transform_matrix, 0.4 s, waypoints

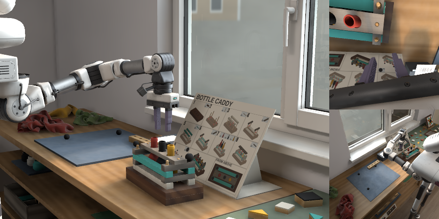R 671 -293 172, 0 0 -100, -23 97 0, 38. Base. Camera -251 -1674 538, 55 82 -18, 83 -56 0
matrix: -0.973 -0.229 0.002 0.671 -0.229 0.973 0.001 -0.293 -0.002 0.001 -1.000 0.172; gripper: 0.038
base: 0.000 0.000 0.000

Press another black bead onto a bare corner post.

matrix: -0.903 -0.430 -0.003 0.707 -0.430 0.903 0.003 -0.148 0.002 0.004 -1.000 0.155
